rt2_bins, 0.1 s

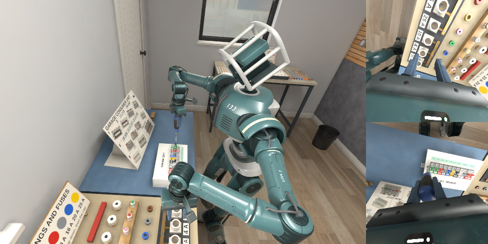R 322 -117 229, 0 0 -100, -23 97 0, 29. L 393 378 196, 2 0 -100, 100 -1 2, 42. Base. Camera 473 730 847, -17 -80 -58, -98 17 6

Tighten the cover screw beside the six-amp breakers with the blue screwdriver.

0 129 129 128 128 128 85 255 128 128 128 128 128 128 158 128 128 128
